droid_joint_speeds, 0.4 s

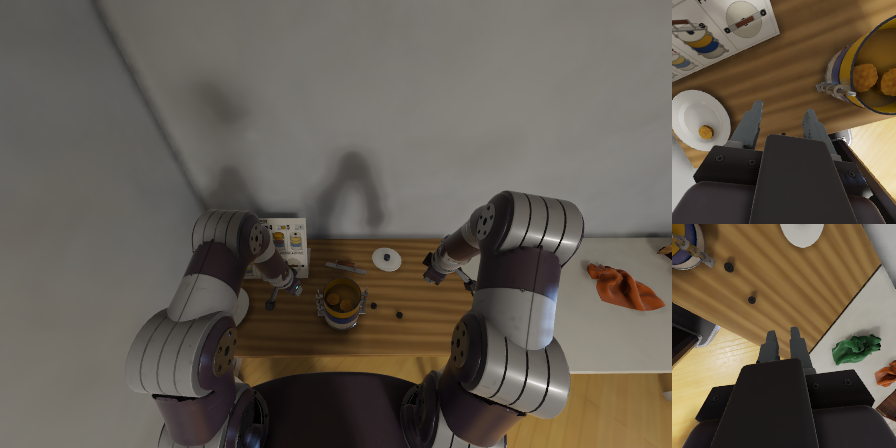R joints 20 16 25 110 2 11 -71, 437 -326 313, 28 -10 -95, 71 -65 28, 20. L joints -5 22 43 99 -1 -2 -25, 457 156 219, 31 -3 -95, -50 -86 -14, 58. Torso joints 897. Base. Camera 24 -2 957, 72 -1 -70, -2 -100 0

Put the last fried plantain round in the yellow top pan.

[0.00, -0.01, 0.00, 0.01, 0.01, 0.00, -0.01, 0.79, 0.61, 0.25, 0.12, -0.19, 0.13, -0.19, 0.13, 0.38, 0.000, 0.000, 0.000, 0.000]
